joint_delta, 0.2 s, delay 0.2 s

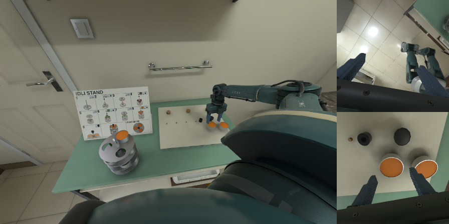R joints 60 80 -83 73 -86 76 12, 353 -572 77, -16 7 -99, -35 -94 -1, 68. L joints 22 135 0 107 138 -100 12, 277 401 502, 0 0 -100, 0 -100 0, 110. Torso joints 420. Base. Head -34 41. Camera 99 -47 595, 62 -42 -66, -56 -83 0

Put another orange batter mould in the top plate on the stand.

R522489446490510470498500 L500499499502499502501500 T502 E500500
